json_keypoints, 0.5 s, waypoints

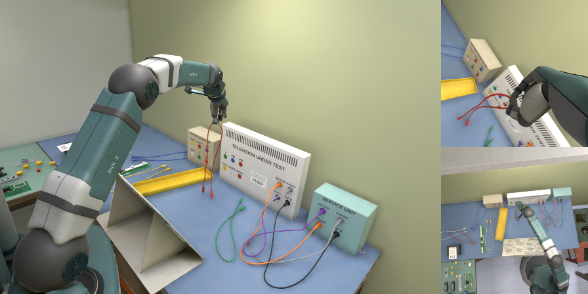R 583 475 334, 0 0 -100, 75 66 0, 0, tips 18 39 107, 19 52 108, 7 45 65. Base. Camera 157 -439 720, 39 81 -43, 91 -41 5
{"arm": {"points": [583.0, 474.9, 454.2, 575.7, 468.4, 334.2, 590.8, 481.5, 334.2], "thumb": [17.8, 39.2, 107.3], "index": [19.0, 51.9, 108.5], "middle": [6.8, 44.7, 65.0]}, "base": [0.0, 0.0, 0.000]}

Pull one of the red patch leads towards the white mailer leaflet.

{"arm": {"points": [539.8, 335.1, 325.9, 531.2, 329.7, 205.9, 547.9, 340.7, 205.9], "thumb": [18.6, 44.2, 104.4], "index": [20.3, 47.7, 105.6], "middle": [6.8, 44.7, 65.1]}, "base": [0.1, 0.0, 0.000]}
